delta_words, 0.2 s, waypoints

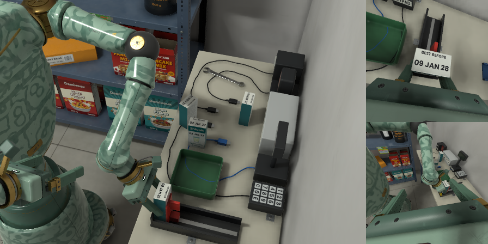R -269 760 500, 48 52 71, 88 -25 -41, 110. L -55 1042 567, 57 79 -21, -26 -7 -96, 55. Base. Camera 1124, 0 77 63, 100 0 0

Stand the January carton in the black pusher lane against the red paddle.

R right 0 L left 2 down 13 near 4 tipaway 3 tipright 1 close 3 B500500500
